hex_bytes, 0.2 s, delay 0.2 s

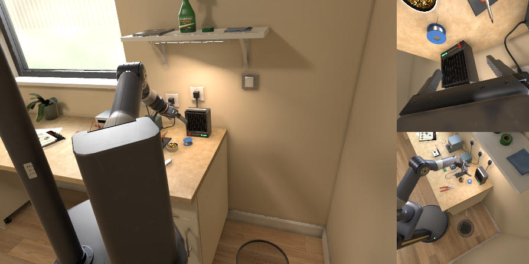R -155 571 1307, 47 74 48, -76 6 65, 110. Camera 1466, -3 45 89, 100 7 0

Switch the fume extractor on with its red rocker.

done
